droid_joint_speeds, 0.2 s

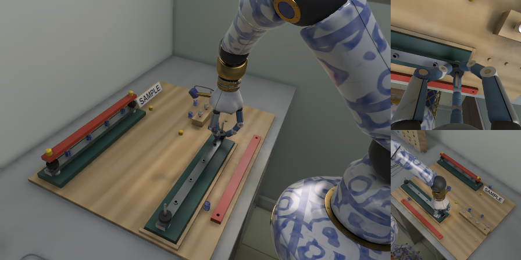R joints -26 41 -60 117 48 51 43, 436 -142 67, 0 1 -100, -25 -97 -1, 21, tips 0 -17 146, 18 5 146, -16 12 146. Torso joints 543. Base. Camera 246 485 564, 32 -73 -61, -90 -44 6

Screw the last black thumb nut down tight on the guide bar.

[-0.24, 0.31, -0.37, 0.00, 0.34, 0.24, 1.94, 0.97, 0.000, 0.017, -0.008, -0.023, -0.002, -0.015, 0.011, -0.012, -0.010, 0.001, 0.000, 0.000, 0.00]
